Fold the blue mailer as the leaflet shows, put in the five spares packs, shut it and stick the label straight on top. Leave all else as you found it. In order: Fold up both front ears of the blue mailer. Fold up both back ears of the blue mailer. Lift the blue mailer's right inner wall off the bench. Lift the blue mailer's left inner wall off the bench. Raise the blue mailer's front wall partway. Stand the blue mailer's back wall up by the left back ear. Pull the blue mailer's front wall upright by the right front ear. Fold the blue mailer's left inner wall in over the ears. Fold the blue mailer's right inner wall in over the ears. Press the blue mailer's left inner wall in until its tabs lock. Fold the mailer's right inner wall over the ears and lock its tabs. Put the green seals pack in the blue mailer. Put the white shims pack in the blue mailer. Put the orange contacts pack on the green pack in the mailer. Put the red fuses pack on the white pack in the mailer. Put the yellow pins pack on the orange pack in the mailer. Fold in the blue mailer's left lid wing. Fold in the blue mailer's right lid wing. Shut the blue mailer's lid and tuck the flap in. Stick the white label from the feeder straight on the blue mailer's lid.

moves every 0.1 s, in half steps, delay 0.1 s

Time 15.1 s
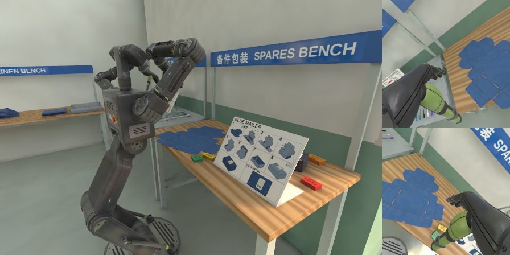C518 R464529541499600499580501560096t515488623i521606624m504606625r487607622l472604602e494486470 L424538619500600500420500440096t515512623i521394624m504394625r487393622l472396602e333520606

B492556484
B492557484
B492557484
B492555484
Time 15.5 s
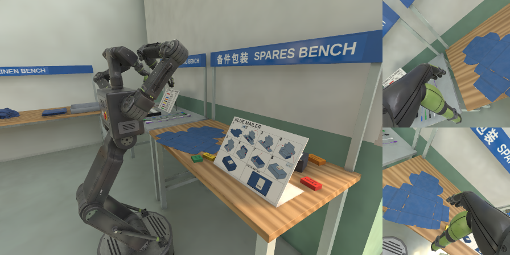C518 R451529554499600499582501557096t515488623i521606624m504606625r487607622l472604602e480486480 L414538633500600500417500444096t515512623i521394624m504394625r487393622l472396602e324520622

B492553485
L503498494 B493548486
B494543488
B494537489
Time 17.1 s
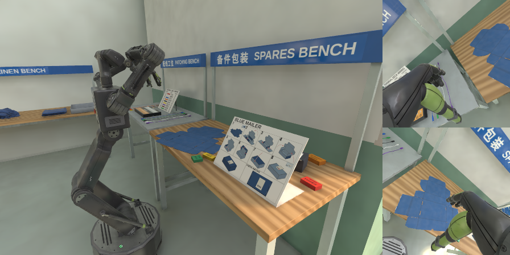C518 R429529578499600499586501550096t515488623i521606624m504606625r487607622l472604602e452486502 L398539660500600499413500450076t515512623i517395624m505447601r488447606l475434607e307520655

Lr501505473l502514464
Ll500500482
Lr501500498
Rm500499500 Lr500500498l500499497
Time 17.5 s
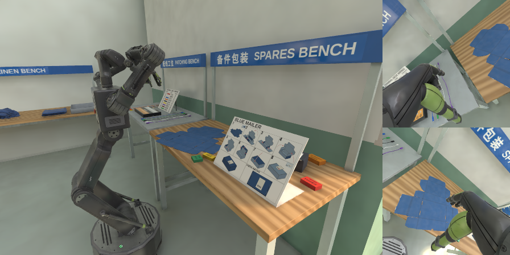C518 R429529577499600499586501550096t515488623i521606624m504606625r487607622l472604602e452486502 L398539660500600500413500450071t515512623i516395624m506457575r490460568l478461562e307520655

Ri498500500m500485500r500492501l500499501 Ll501500499
Ri496500500m500453485r500462496l502480507
Ri495500500m501445465r502437471l505448498
Rm502458453r502446450l507438471 Lr500499500
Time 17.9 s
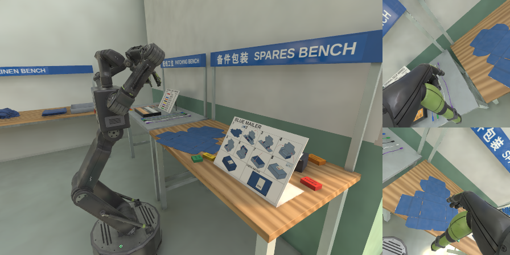C518 R429529578499600499586501550086t515488623i518605624m504573619r487581621l473592608e452486502 L398539660500600500413500450072t515512623i516395624m506457575r490460566l479461560e307520655

Ri498500500m502482464r502473451l505459452
Rr501495473l502486462
Rl500500482
Rr500501497
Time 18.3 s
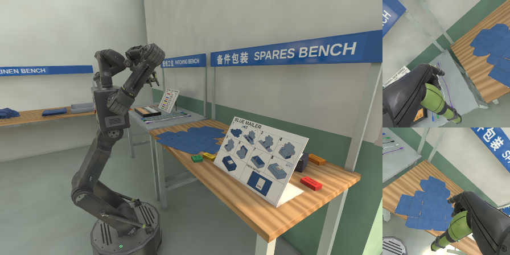C518 R429529578499600499586501550071t515488623i516605624m506544575r490539568l478538563e452486502 L398539660500600500413500450072t515512623i516395624m506457575r490460566l479461560e307520655

Rl501500498
L500502500
L501512506500498500500
L503522514498496498500
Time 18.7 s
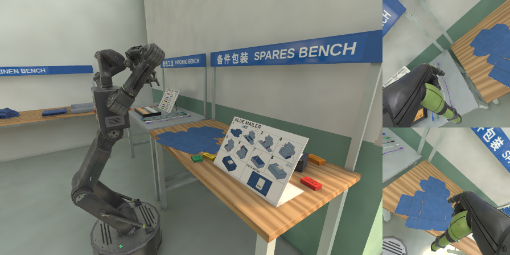C518 R429529578499600499586501550072t515488623i516605624m506543575r490540566l479539560e452486502 L398539660500600500413500450072t515512623i516395624m506457575r490460566l479461560e307520655

L502530520498494498500e497526508
L504540524498494498500e495530508
L506550527498494500500e499534510
L510560525496494500500e503544514
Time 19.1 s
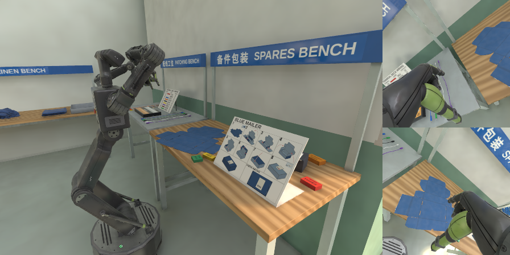C518 R429529578499600499586501550072t515488623i516605624m506543575r490540566l479539560e452486502 L399547666501600498415500447072t515512623i515394624m506457575r490460566l479461560e307527658

L514570523496494498500e505552514
L521578518e507556515
L525588512498500500500
L530592501498502500500e518564520
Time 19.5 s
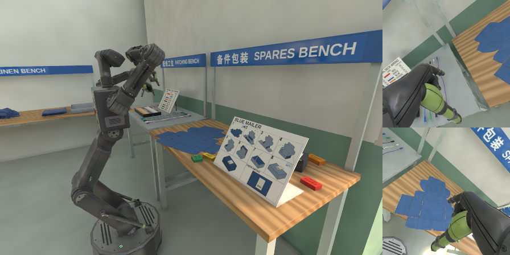C518 R429529578499600499586501550072t515488623i516605624m506543575r490540566l479539560e452486502 L402561670502600495417499444072t515512623i515394624m506457575r490460566l479461560e308536660

L537596489498504498500e525572518
L544596476500508498500e531568517
L551596462500514498500e537564513
L557590449502518498500e545562512
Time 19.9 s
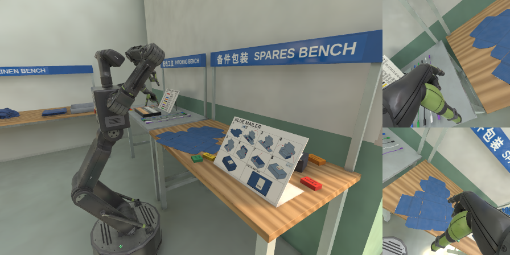C518 R429529578499600499586501550072t515488623i516605624m506543575r490540566l479539560e452486502 L411585668503600493414499448072t515512623i515394624m506457575r490460566l479461560e315554664

L556588432502520496500e547556508
L557580421503522494500e548550506
L556574410503526494500e554548505
L554564402505530492500e558544503
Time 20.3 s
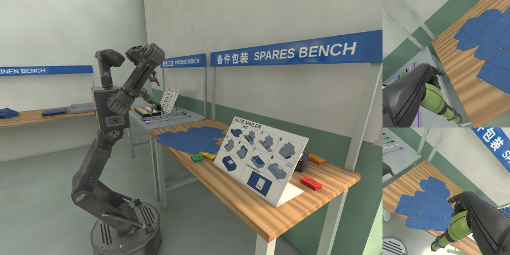C518 R429529578499600499586501550072t515488623i516605624m506543575r490540566l479539560e452485502 L424603653504600494407502463072t515512623i515394624m506457575r490460566l479461560e327566666

L549554396505532492500e558540501
L541544393505532490500e558536497
L535536395505530490500e554528499
L529530398505530490500e554522497
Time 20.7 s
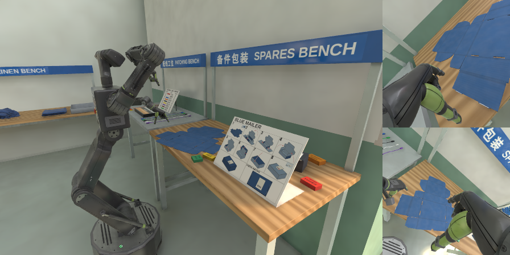C518 R429529578499600499586501550072t515488623i516605624m506543575r490540566l479539560e452486502 L434615631509599496401508486072t515512623i515394624m506457575r490460566l479461560e340574666

L520524403505530490500e550516496
L514520409505528490500e547514496
L509514420503524492500e541512495
L504510432503522494500e535508495
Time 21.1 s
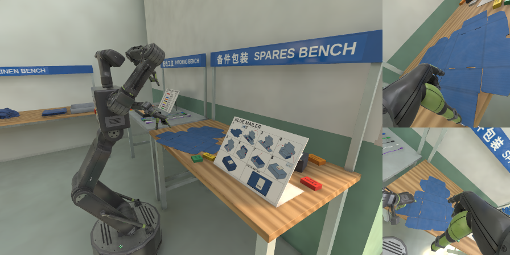C518 R429529578499600499586501550072t515488623i516605624m506543575r490540566l479539560e452486502 L439620611515599497401515507072t515512623i515394624m506457575r490460566l479461560e350577665

L501508444503518494500e526506496
L500504458503514494500e520504496
L498502472500508496500e514502497
L499500484
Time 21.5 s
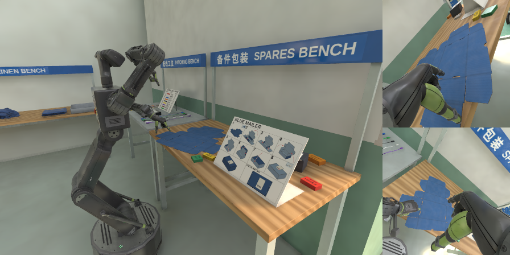C518 R429529578499600499586501550072t515488623i516605624m506543575r490540566l479539560e452485502 L439622601518598497404519519072t515512623i515394624m506457575r490460566l479461560e354578664

L499498494500502500500
hold
hold
L500498498
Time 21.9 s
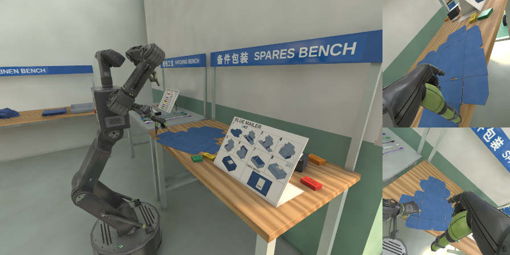C518 R429529578499600499586501550072t515488623i516605624m506543575r490540566l479539560e452486502 L439622599519598496404519521072t515512623i515394624m506457575r490460566l479461560e355578664

hold
hold
L498496496
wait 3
R530530482502486498500t500509502i500491502 Lt500491502i500509502
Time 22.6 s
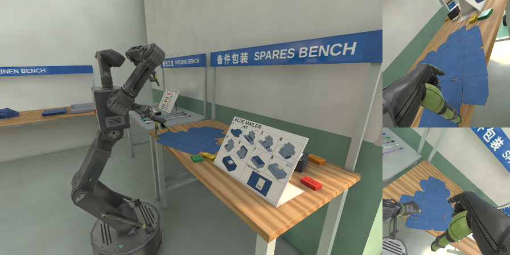C518 R429529578499600499586501550072t515488623i516605624m506543575r490540566l479539560e452486502 L439622599519598496404519521072t515512623i515394624m506457575r490460566l479461560e355578664

R559564469504472498500t500512501i500489501 Lt500488501i500511501
R574578460506464499500t500512501i500487501 Lt500488501i500513501
R574578460506464499500t500509498i500489493 Lt500491498i500511493
R569576462506466499500t500510492i500487486e550594412 Lt500490492i500513486
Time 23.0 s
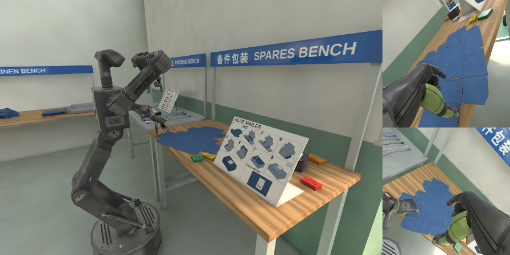C518 R441543572500600502574498567052t515500625i516592625m506543575r490540566l479539560e467502487 L439622599519598496404519521052t515500625i516408625m506457575r490460566l479461560e355578664

R565574463504466498500t500512485i500490485e534596407 Lt500488485i500510485
R565576463504464498500t500509486i499497493e520600403 Lt500491486i499503493
R569576466506464497500i500499496 Li500501496
R571576466506466497500t499501500i500497498m500500499l500501499 Lt499499500i500503498m500500499l500500499
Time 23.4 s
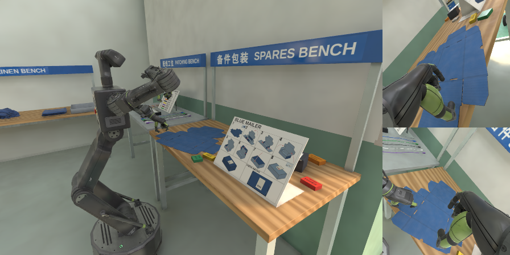C518 R456560564500600506554495584033t516514610i515580611m506543575r490540566l479539560e471523467 L439622599519598496404519521033t516486610i515420611m506457575r490460566l479461560e355578664

R571576464504466498500t500503502i501494497m500500497r500500497l500500498 Lt500497502i501506497m500500497r500500497l500500498
R569576464504466498500t500500499i500500499m500501500r501500500l500500499 Lt500500499i500500499m500499500r500501500l500499500
R569576466506464497500i500502500m500500501r500500501 Li500498500m500500501r500500501
R569576466506464497500l500500501 Ll500500501
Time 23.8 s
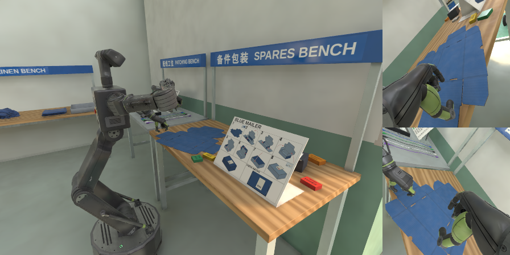C518 R472577557499600510531491595030t515515610i516577608m506544573r490540565l479539559e467539452 L439622599519598496404519521030t515485610i516423608m506456573r490460565l479461559e355578664

R569574466506464497500
R571574466506464497500
R571576466504464496500
R569576468504464496500
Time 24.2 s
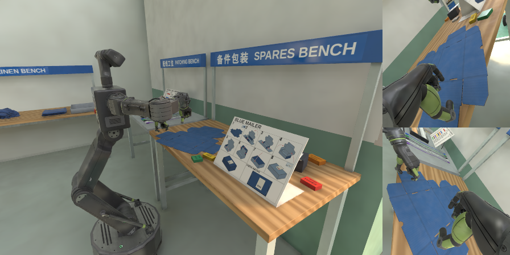C518 R487594549497599514506486599032t515514608i516579609m506543574r490540566l478539560e465547448 L439622599519598496404519521032t515486608i516421609m506457574r490460566l479461560e355578664

R569576468506464497500e516530523
R569574468506464497500e521532534
R569574468504464496500e524536544
R565570469504466496500e529536555
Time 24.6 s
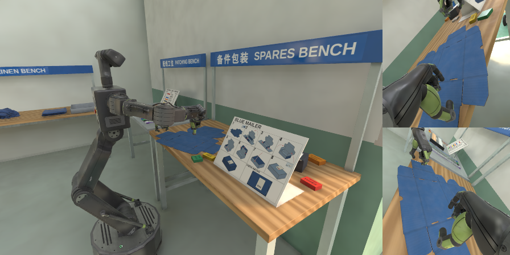C518 R500609543494599516483483597032t515514608i516579609m506543574r490540566l478539560e467552453 L439622599519598496404519521032t515486608i516421609m506457574r490460566l479461560e355578664

R559562473504472496500
R534536483502482496500
R510510495
R498498500500500498500
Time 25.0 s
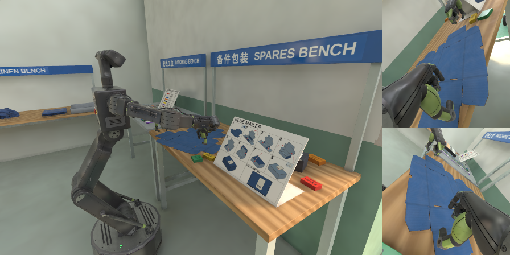C518 R512622537492598518463480591032t515514608i516579609m506543574r490540566l478539560e472559463 L439622599519598496404519521032t515486608i516421609m506457574r490460566l479461560e355578664

hold
hold
hold
R498496502 L498500502
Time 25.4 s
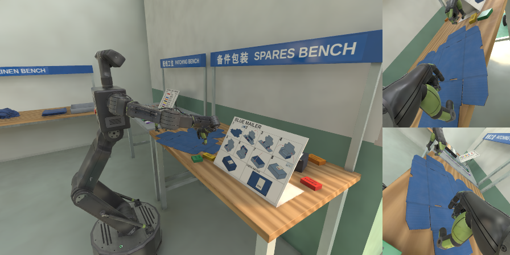C518 R512622537493598518463481591032t515514608i516579609m506543574r490540566l478539560e472559463 L439622599519598496404519521032t515486608i516421609m506457574r490460566l479461560e355578664

hold
hold
R498496500 L498498502
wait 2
R496528502 L496528500
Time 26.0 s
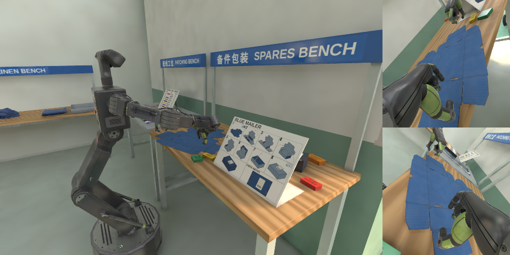C518 R512622537493598518463481591032t515514608i516579609m506543574r490540566l478539560e472559463 L439622599519598496404519521032t515486608i516421609m506457574r490460566l479461560e355578664

R494558501 L496558498
R492566501 L496568496
R494556501 L496560496
R494544501 L496546498
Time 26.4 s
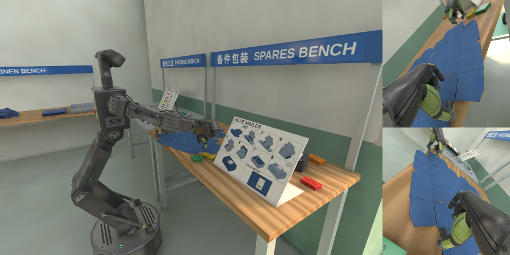C518 R511633538493598518463481591032t515514608i516579609m506543574r490540566l478539560e472565465 L439633599518598496404519521032t515486608i516421609m506457574r490460566l479461560e353585661

R494534503 L500534498
R485518511e503502508 L509524493
R481508516e502496502 L519524488t502501501
R487506515 L519524490
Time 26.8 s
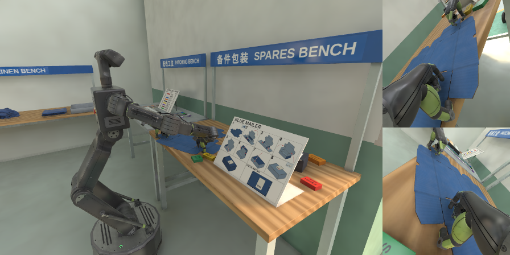C518 R509638539494598518463481591031t514515608i516579609m506543574r490540566l478539560e472566467 L439636597518598497404519521031t512485607i516421609m506457574r490460566l479461560e356586659

Rt502500501 Lt505501501
Lt506500501
Lt507500501
R493508507t503501500 L504522500
R480506522500502502500 L494518520t508499502
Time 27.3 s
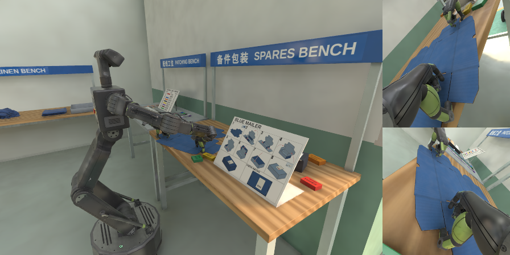C518 R508638540494598517463482591032t514514608i516579609m506543574r490540566l478539560e472566466 L441636597517598497404517521032t512486607i516421609m506457574r490460566l479461560e357586659

R465504537502504504500 L484512543496504496500t508499502
R448504546502506504500t504503500 L477506556498506496500
R438504545502510502500 L475504560498508496500t504500502
R431504536502514502500t506504500 L473504556498514498500
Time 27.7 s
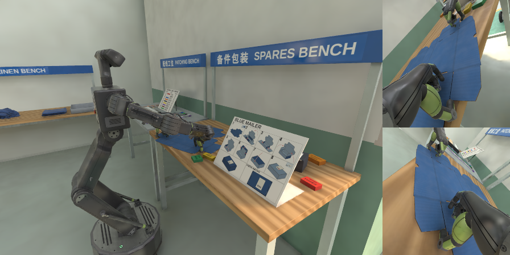C518 R503638545495598517467482593033t513513608i516579609m506543574r490540566l478539560e472565464 L438636605517598496405518525032t518486608i516421609m506457574r490460566l479461560e348579664

R426504524502516504500 L474506552498516498500t502499501e466448519
R422504515502518504500 L478506546498518498500t502498501
R423506511502520502500t507505499e488482471 L482506543496518498500t501498501
R423506508502520502500 L485506539496520498500
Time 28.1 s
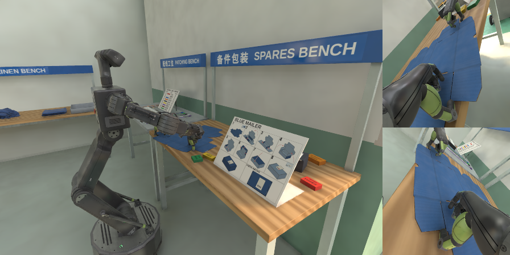C518 R490638549497598518478482596033t513513608i516579609m506543574r490540566l478539560e469562457 L432636616517598494409518537033t518487608i516421609m506457574r490460566l479461560e342567668

R421506505502520504500 L487506535498520498500t501497501
R427506506502520504500t508505500 L489504531498518498500t501497501
R435506507502518504500 L492504527498516498500t501497501
R445504505502514504500t509505500 L496504522498512498500
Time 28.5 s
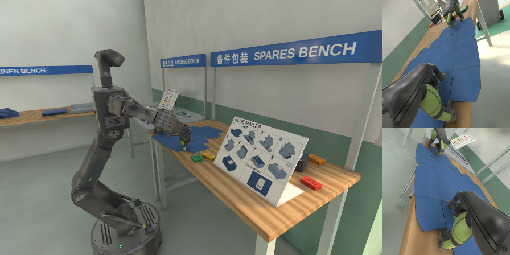C518 R478638549500598518492482598032t513514608i516579609m506543574r490540566l478539560e468557454 L429636623516598491415518549033t516487609i516421609m506457574r490460566l479461560e342557670

R463504505e506484504 L499504510
R480504504504504502500t509505500e504494504 L500504500t502496500
Rt509505500
hold
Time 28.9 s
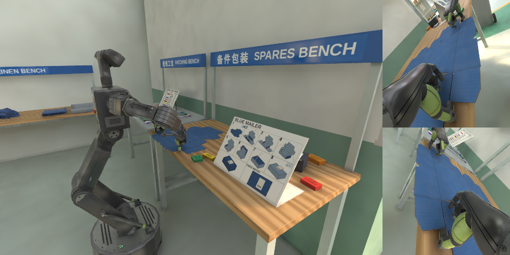C518 R473638549500598518496482598032t514514608i516579609m506543574r490540566l478539560e468554454 L429636626516598491417518552033t515487609i516421609m506457574r490460566l479461560e343555670

hold
R492506503488498503500t510505500e509502513 L497504488505498512500t503495500e514504499
R494504501472498502500e516498525 L495504484512496523500e526504500
R498494502470500499500 L497494484514496525500t504495500e532500501
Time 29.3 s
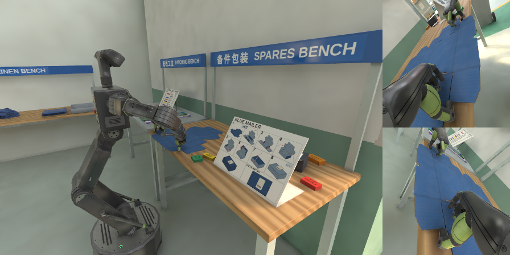C518 R473638549500599512495488599032t517514608i516579609m506543574r490540566l478539560e470554456 L428637625509599495416511553032t513487609i516421609m506457574r490460566l479461560e345555670

R496480504474502500500 L501480488512498523500t505495500
R493466507488502499500t503507499 L503466488505498510500
R489460509506500501500t502507499 L505458484497498494500
R487456513522500502500t501507499 L506456480490500481500t504493498
